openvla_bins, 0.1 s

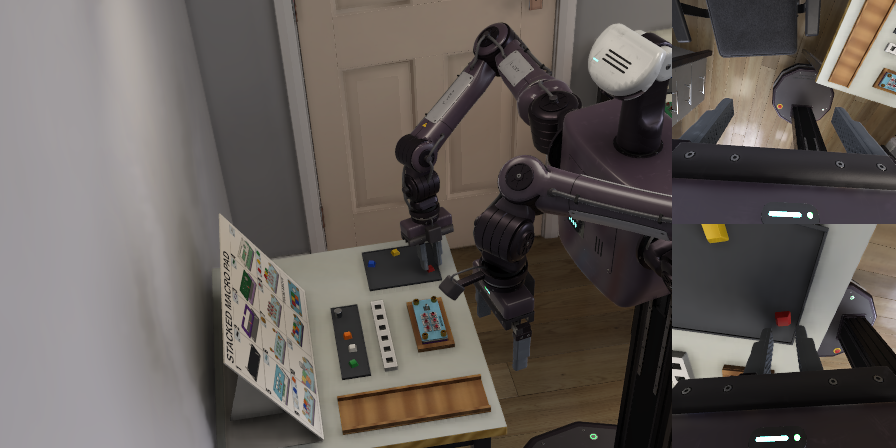R 221 87 2182, 16 85 51, 92 -32 24, 24. L 255 170 1449, 9 76 65, -33 -59 74, 110. Base. Camera 1532, -9 -76 -65

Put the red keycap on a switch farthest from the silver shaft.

128 129 129 128 128 128 56 128 128 128 128 128 128 255 128 128 128
